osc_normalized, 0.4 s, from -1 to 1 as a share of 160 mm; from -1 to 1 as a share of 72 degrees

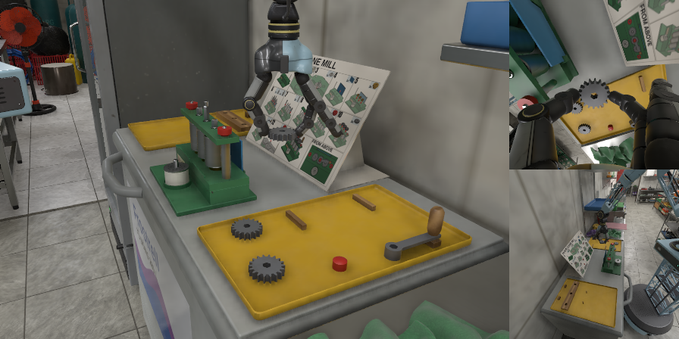R 561 -384 1029, 0 0 -100, 68 -73 0, 52, tips 0 -38 176, 30 106 172, 0 37 178, -30 108 170. Base. Camera -67 -924 1286, 65 65 -39, 70 -71 0

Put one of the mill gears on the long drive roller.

[-0.154, 0.545, 0.283, 0.005, 0.001, 0.105, 0.51, 0.000, 0.000, 0.000, 0.000, 0.000, 0.000, 0.000, 0.000, 0.000, 0.000, 0.000, 0.000, 0.000, 0.000, 0.000]
